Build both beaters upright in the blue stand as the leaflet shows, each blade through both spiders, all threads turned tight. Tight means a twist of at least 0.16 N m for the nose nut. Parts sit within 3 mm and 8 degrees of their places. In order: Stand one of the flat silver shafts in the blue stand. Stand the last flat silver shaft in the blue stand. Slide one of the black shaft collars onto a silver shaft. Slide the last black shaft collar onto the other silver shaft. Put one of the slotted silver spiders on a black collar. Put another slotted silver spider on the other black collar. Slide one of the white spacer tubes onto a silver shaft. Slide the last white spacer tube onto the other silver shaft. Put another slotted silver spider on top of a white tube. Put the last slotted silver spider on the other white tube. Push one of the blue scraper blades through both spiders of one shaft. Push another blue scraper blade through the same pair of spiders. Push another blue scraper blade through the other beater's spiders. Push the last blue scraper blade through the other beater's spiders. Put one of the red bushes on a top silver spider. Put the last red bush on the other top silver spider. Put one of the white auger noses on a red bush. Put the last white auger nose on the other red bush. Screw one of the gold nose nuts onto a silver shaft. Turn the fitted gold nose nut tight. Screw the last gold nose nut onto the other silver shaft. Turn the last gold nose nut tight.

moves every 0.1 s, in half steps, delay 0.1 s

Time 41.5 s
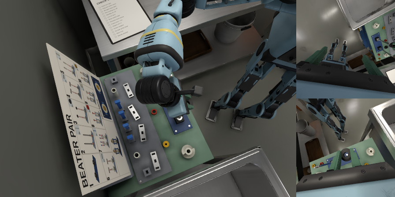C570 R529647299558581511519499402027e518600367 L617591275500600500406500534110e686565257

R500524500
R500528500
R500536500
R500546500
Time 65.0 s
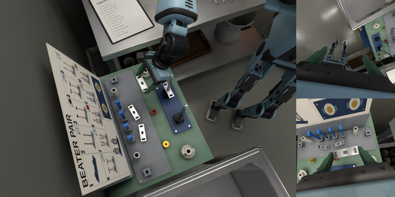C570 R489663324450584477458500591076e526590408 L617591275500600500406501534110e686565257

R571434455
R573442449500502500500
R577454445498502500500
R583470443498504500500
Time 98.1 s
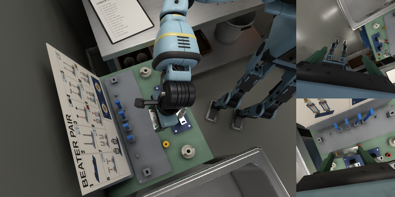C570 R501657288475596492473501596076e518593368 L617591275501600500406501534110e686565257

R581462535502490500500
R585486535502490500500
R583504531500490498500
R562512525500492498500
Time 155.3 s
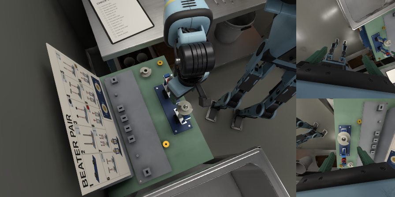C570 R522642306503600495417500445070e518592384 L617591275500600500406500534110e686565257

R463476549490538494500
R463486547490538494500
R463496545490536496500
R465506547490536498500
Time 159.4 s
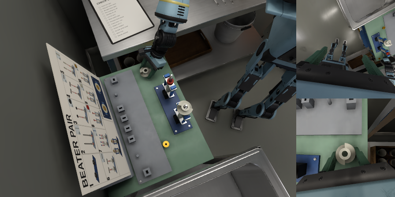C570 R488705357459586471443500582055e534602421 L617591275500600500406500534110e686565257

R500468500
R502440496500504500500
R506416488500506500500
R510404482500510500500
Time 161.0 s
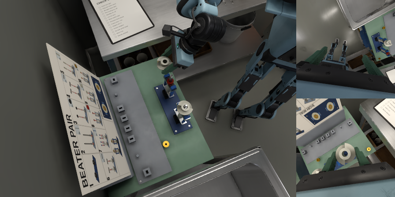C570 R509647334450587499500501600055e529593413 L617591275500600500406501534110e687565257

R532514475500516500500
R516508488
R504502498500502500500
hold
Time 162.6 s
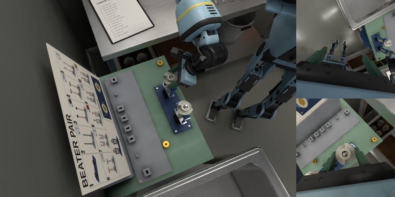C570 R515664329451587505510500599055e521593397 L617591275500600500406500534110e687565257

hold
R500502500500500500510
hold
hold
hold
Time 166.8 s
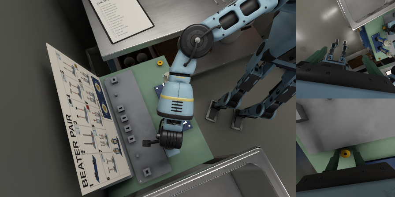C570 R512706270500600499464501593035e529615336 L617591275500600500406500534110e686565257

R500500500500500500472
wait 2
R500498500
R500484500
R500462500
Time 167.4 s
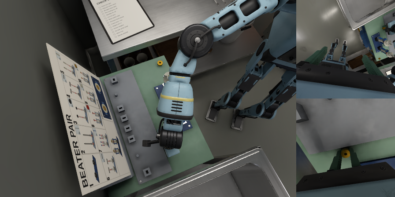C570 R512705270500600499464501593025e529615336 L617591275500600500406500534110e686565257

R498432508500496500500
R496408520500490500500e469446541
R495398534500482500500e467440555
R495398546502476498500
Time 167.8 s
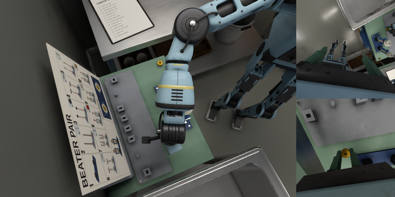C570 R512689273500600499459501591025e525607342 L617591275500600500406500534110e686565257

R495402556502472498500
R495406562502470498500
R495410566500466500500
R495414572500464500500
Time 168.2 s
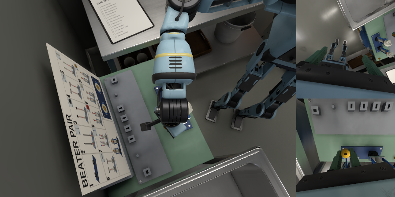C570 R511668285500600499440501580025e519597358 L617591275500600500406500534110e686565257

R499420580502464500500
R501428586502462498500
R508442594502462498500
R512460602502462500500
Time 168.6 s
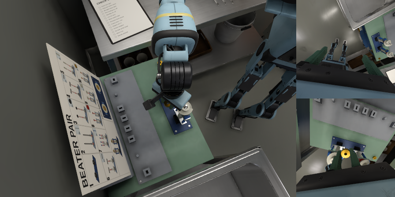C570 R511652303500600498421501561025e518592377 L617591275500600500406500534110e686565257

R516482606502462500500
R518502602502464498500
R513510580502472498500e523504576
R509510550500476500500e519506550
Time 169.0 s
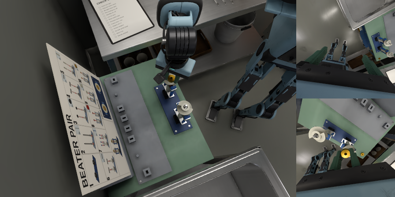C570 R515649324500600499407501538025e522591399 L617591276500600500406500534110e686565257

R502504522500454500500e508506522
R500500506500428500500
R500500500502416500500
R500502500502414500500
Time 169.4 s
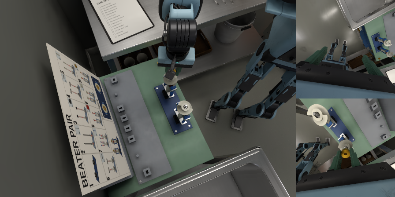C570 R516650329500600499400500498025e525592406 L617591275500600500406500534110e686565257

R500500500500412500500
R500500500500412500500
R500500500500414500500
R500500500500420500500
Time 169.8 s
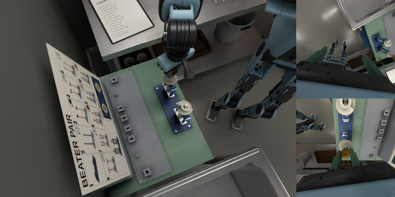C570 R516650329500600499422500437025e525592405 L617591275500600500406500534110e686565257

R500500500500450500500
R500498500500482500500
hold
R500500500
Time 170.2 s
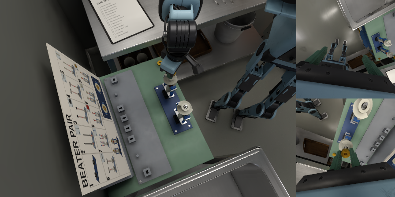C570 R516650329500600499445500417025e525591405 L617591275500600500406500534110e686565257

R500502500500500500500
R500508500
R500514500
R502518500500500502500
R502516500
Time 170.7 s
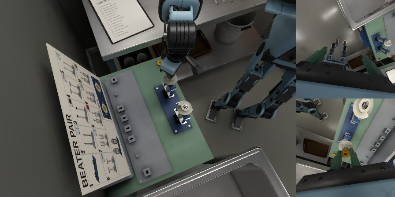C570 R516652329500600499445500416025e525591405 L617591275500600500406500534110e686565257

R500514500e500506504
R498512500e500508502
R500508500
hold
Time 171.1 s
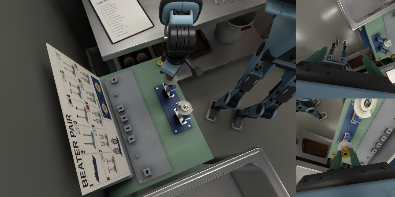C570 R516655329500600499445499416025e525592405 L617591275500600500406500534110e686565257

hold
hold
R500502500498542500500
R500502500498586500500
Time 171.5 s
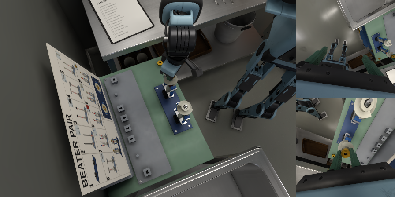C570 R516655329499600499445499416025e525592405 L617591275500600500406500534110e686565257

R500504500498604500500
R498504500498608500500
R498504500498608500500
R500504500498606500500
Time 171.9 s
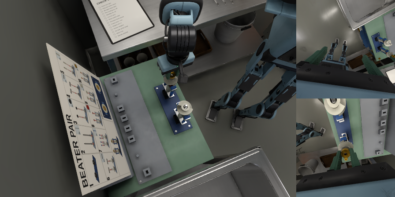C570 R516655329499600499404499472025e525592405 L617591275500600500406500534110e686565257

R500504500500606500500e498506498
R500504500500606500500
R498504500498608500500
R500504500498606500500
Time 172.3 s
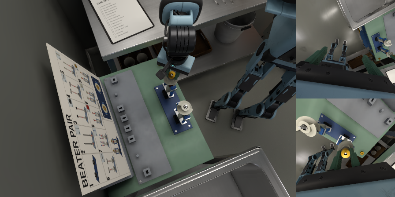C570 R516655329500600500412500548025e525592405 L617591275500600500406500534110e686565257

R500504500498606500500
R500504500500606500500
R498504500498606500500e500506500
R500504500498606500500
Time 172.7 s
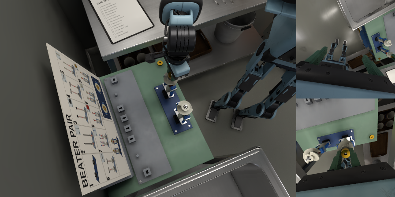C570 R516655329500600499473500596025e525592405 L617591275500600500406500534110e686565257

R500504500498606500500
R500504500498606500500
R500504500498606500500
R500504500500606500500
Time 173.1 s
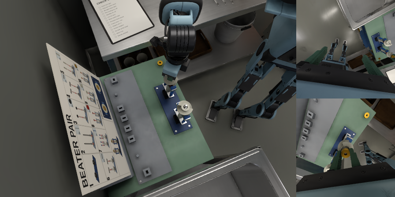C570 R516655329500600499549501587025e525592405 L617591275500600500406500534110e686565257

R500504500500608500500e498508500
R498504500498598500500
R498504500498562500500
R500504500500524500500
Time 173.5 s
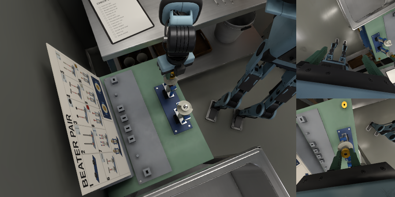C570 R516655329500600499596500528025e525593405 L617591275500600500406500534110e686565257

hold
hold
R500504500500498500511
hold
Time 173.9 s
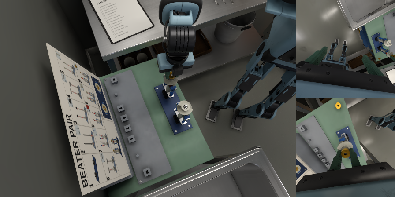C570 R516655329500600499598500518025e525593405 L617591275500600500406500534110e686565257

hold
hold
R500498500500492500500
R500498500500454500500
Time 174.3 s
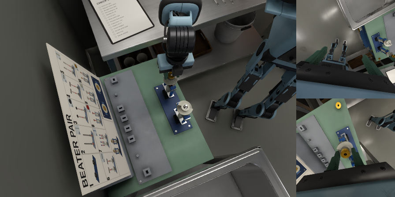C570 R516656329500600499598500519036e525593405 L617591275500600500406500534110e686565257

R500500500500412500500
R500502500500394500500
R500500500500390500500
R500500500500388500500
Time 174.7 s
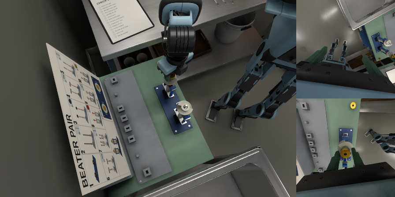C570 R516656329500600499575501567036e525592405 L617591275500600500406500534110e686565257

R500500500500388500500
R500500500500388500500e500504502
R500500500502390500500
R500500500502388500500
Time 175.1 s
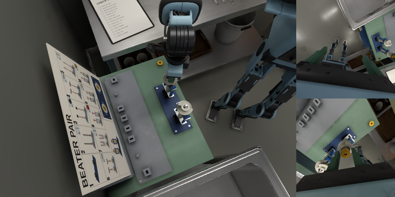C570 R516656329500600499500501600036e525592405 L617591275500600500406500534110e686565257

R500500500500388500500
R500500500500390500500
R500500500500388500500e500502502
R500500500500388500500
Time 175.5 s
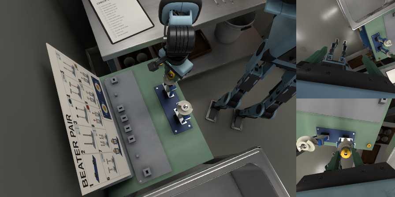C570 R516656329500600499426501567036e525592405 L617591275500600500406500534110e686565257

R500500500500388502500
R500500500500390502500
R500500500502390500500e498502498
R500502500502390500500
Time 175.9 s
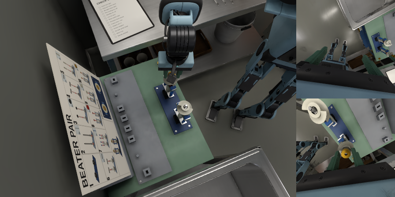C570 R516655329499600499400499490036e525592405 L617591275500600500406500534110e686565257

R500500500500388500500
R500502500500388500500
R500500500500390500500e500502502
R500500500500390500500
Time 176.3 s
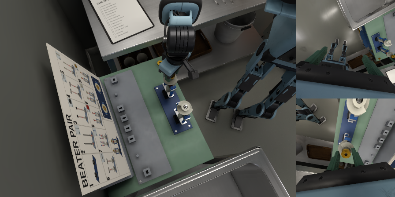C570 R516656329500600499441499419036e525592405 L617591275500600500406501534110e686565257

R500500500500388502500
R500500500500388502500
R500498500502388500500e498504498
R500500500502388500500
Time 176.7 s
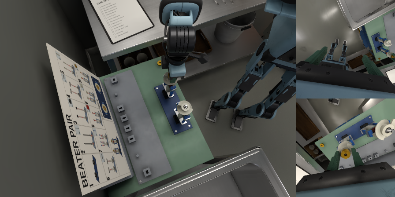C570 R516656329499600499520499402036e525591405 L617591275500600500406500534110e686565257

R498500498500398500500
R500502502500436500500
R500500500500476500464
hold
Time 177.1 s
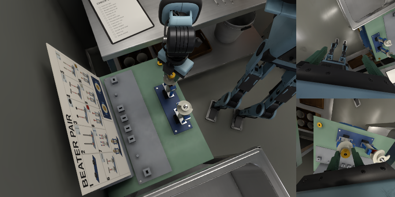C570 R516656329500600499578500437036e525592405 L617591275500600500406500534110e686565257

R500500500500508500500
R500500500500548500500
R500500500500590500500
R500500500498608500500
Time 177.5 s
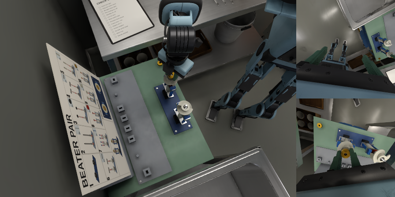C570 R516656329500600499569500428025e525592405 L617591275500600500406500534110e686565257

R500500500498610500500e500506502
R500500500498612500500
R500500500500612500500
R500500500500610500500
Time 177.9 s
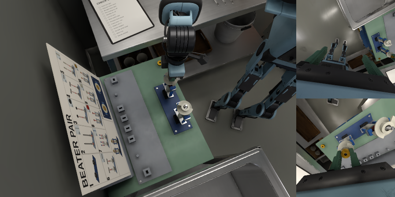C570 R516656329500600499494499400025e525592405 L617591275500600500406500534110e686565257

R500500498498610500500
R500500500498612500500
R500500500498612500500e500506502
R500500498498612500500
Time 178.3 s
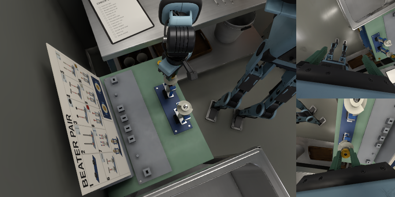C570 R516656329500600499422500437025e525592405 L617591275500600500406500534110e686565257

R500500498500610500500
R500500500500610500500
R500500500498610502500
R500500500498612502500
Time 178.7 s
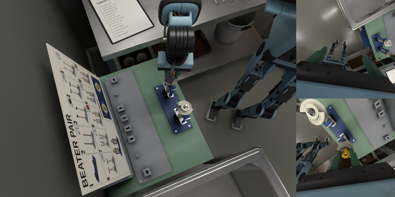C570 R516656329500600500401500515025e524592405 L617591275500600500406500534110e686565257

R500500500500612500500e498508500
R500500500500612500500
R500500500500612500500
R500500500500610500500
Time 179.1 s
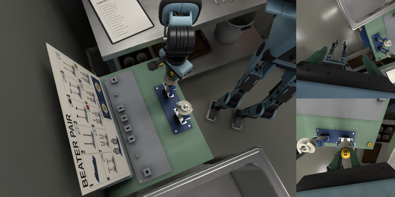C570 R516656329500600499446501584025e525593405 L617591275500600500406500534110e687565257

R500500500500610500500
R500500500498612500500
R500500500498612500500
R500500500500612500500
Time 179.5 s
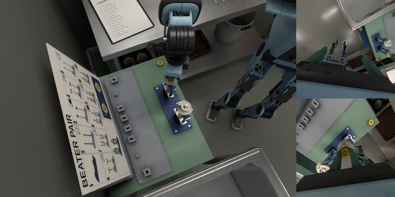C570 R516656329500600499526501597025e525592405 L617591275500600500406500534110e687565257

R500500500500612500500e500504502
R500500500500610500500
R500500500500604500500
R500500500500566500500
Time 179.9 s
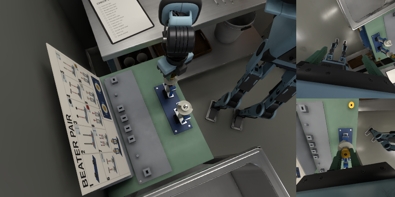C570 R516656329500600499589500546025e525592405 L617591275500600500406501534110e686565257

hold
hold
hold
R500500500500500500511
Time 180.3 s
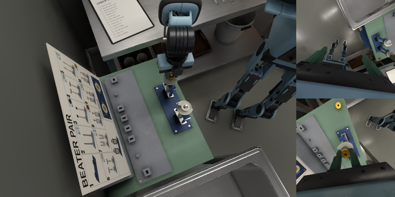C570 R516656329500600499598500519025e525592405 L617591275500600500406500534110e686565257

hold
hold
hold
R500500500500476500500
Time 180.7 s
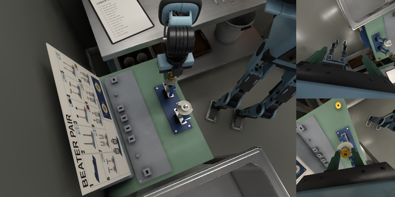C570 R516656329500600499598500519036e525592405 L617591275500600500406500534110e686565257

R500500500500432500500
R500500500500400500500e500502504
R500500500500390500500
R500500500500388500500
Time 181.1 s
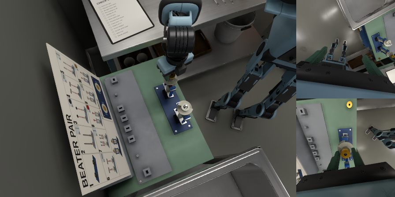C570 R516656329500600499581500559036e525592405 L617591275500600500406500534110e686565257

R500502500500388500500
R500500500500388500500e500502502
R500500500500390500500
R500500500500390500500
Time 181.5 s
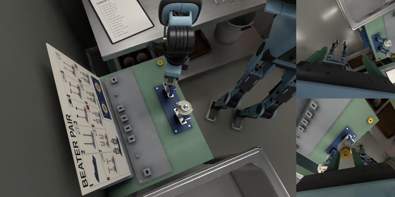C570 R516656329500600499510501599036e525592405 L617591275500600500406500534110e686565257

R500500500500388502500
R500500500502388502500e498504498
R500500500502388500500
R500500500500390500500
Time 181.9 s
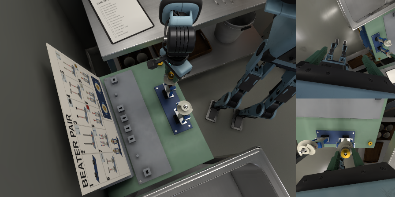C570 R516656329499600499433500574036e525592405 L617591275500600500406500534110e686565257

R500500500500390500500
R500498500500388500500
R500500500502388500500
R500502500502388500500e498506500
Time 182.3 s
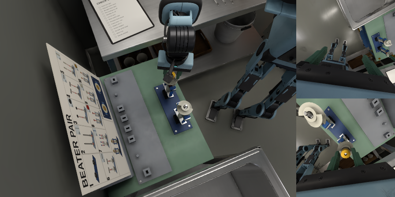C570 R516656329500600499400500501036e525592405 L617591275500600500406500534110e686565257

R500500500500390500500
R500498500500390500500
R500500500500388500500
R500500500500388500500
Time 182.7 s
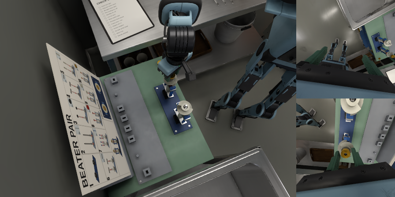C570 R516656329500600499432499426036e525592405 L617591275500600500406500534110e686565257

R500500500500388502500
R500502500500390502500
R500500500500390500500e500504502
R500500500502388500500
